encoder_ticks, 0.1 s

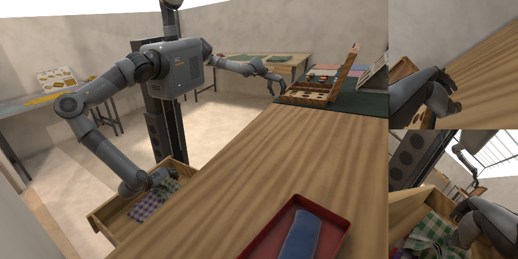R joints -31 73 -22 103 141 -59 -130, 174 -292 746, 3 46 -89, 5 89 46, 42, tips 17 18 124, 26 76 125, 6 76 125, -15 77 121. L joints -48 59 21 132 32 -39 39, 411 472 963, 21 3 -98, -96 -19 -21, 28, tips 17 -25 124, 26 -69 125, 6 -69 125, -15 -69 121. Torso joints 705. Base. Camera 749 -716 1379, -58 66 -47, 78 61 -11
1691,2878,1796,3216,3651,1373,574,42,17,18,124,26,76,125,6,76,125,-15,77,121,1501,2717,2288,3551,2414,1604,2486,28,17,-25,124,26,-69,125,6,-69,125,-15,-69,121,705,0,0,2048

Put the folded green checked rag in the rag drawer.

1666,2941,1794,3321,3601,1498,643,42,17,17,124,26,75,125,6,77,124,-15,77,121,1502,2718,2288,3551,2414,1603,2487,28,17,-25,124,25,-69,125,6,-69,125,-15,-70,121,705,0,0,2048
